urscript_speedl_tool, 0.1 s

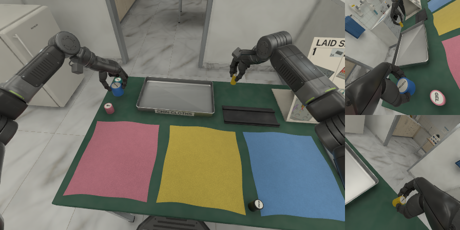R 276 445 570, 0 100 0, -16 0 99, 17, tips 16 29 124, 23 61 125, 6 61 125, -10 43 56, -22 42 51. L -236 447 507, 0 100 0, -91 0 -41, 39, tips 15 -19 124, 23 -72 125, 6 -73 126, -10 -43 56, -22 -42 51. Base. Head 6 49. Camera 516, 0 78 62, 100 0 0

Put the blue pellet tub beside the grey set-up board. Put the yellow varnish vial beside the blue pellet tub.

speedl(in_tool([-0.001, -0.004, -0.024, 0.00, 0.00, 0.00]), a=5) # right
rq_move(250) # right
set_thumb([0.000, 0.000, 0.000]) # right
set_index([0.000, 0.000, 0.000]) # right
set_middle([0.000, 0.000, 0.000]) # right
set_ring([0.000, 0.000, 0.000]) # right
set_little([0.000, 0.000, 0.000]) # right
speedl(in_tool([0.004, 0.000, -0.029, 0.00, 0.00, 0.00]), a=5) # left
rq_move(191) # left
set_thumb([0.000, 0.000, 0.000]) # left
set_index([0.000, 0.000, 0.000]) # left
set_middle([0.000, 0.000, 0.000]) # left
set_ring([0.000, 0.000, 0.000]) # left
set_little([0.000, 0.000, 0.000]) # left
set_base([0.000, 0.000, 0.00])
set_head([0.00, 0.00])
